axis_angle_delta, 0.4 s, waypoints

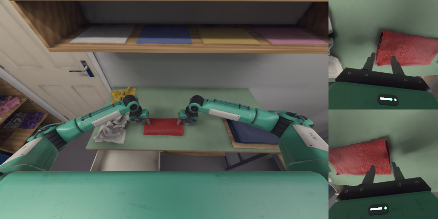R 512 -125 881, 0 22 -97, -1 -97 -22, 49. L 516 133 879, -1 -22 -98, -2 -98 22, 47. Base. Head 0 52. Camera 131 0 1526, 61 0 -79, 0 -100 0

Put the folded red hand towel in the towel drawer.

right position: 0.3 0.0 -4.0
left position: 0.3 -0.6 -3.9
base: 0.0 0.0 0.0
